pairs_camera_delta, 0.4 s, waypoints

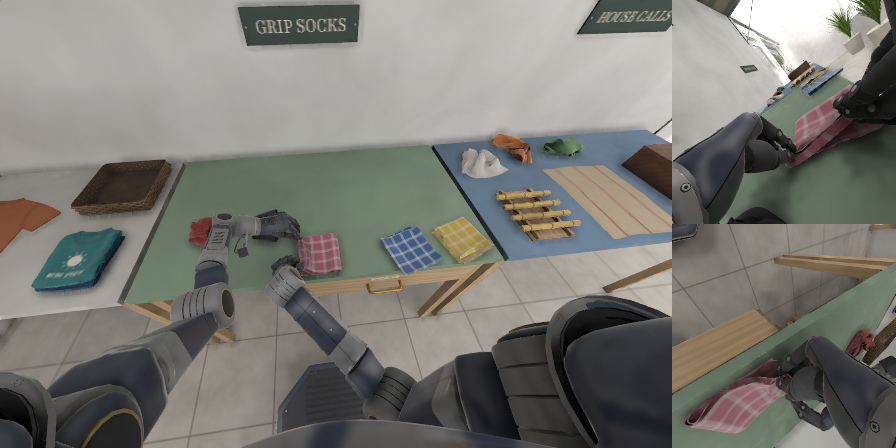R -115 138 724, 37 -28 88, -79 41 46, 0, tips 13 43 124, 23 51 126, 3 52 127, -13 48 122, -28 50 109. L -143 43 809, 50 40 77, -81 53 25, 0, tips 18 -43 126, 27 -54 127, 4 -46 124, -13 -48 122, -28 -50 109. Base. Camera 1492, 0 -61 -79

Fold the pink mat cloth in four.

R: position x=+4 y=+0 z=-4 rotation rx=-0.2 ry=+0.1 rz=+0.0 grip=+25 thumb thumb_x=+2 thumb_y=-16 thumb_z=+0 index index_x=-2 index_y=+15 index_z=+0 middle middle_x=+1 middle_y=+15 middle_z=-3 ring ring_x=+0 ring_y=+18 ring_z=+0 little little_x=+0 little_y=+16 little_z=+0 | L: position x=+1 y=-3 z=+0 rotation rx=-1.7 ry=-5.5 rz=+3.8 grip=+27 thumb thumb_x=-4 thumb_y=+17 thumb_z=-2 index index_x=-5 index_y=-13 index_z=-1 middle middle_x=+0 middle_y=-22 middle_z=+1 ring ring_x=+0 ring_y=-17 ring_z=+0 little little_x=+0 little_y=-16 little_z=+0 | base forward=+0 left=+0 turn_left=+0.0
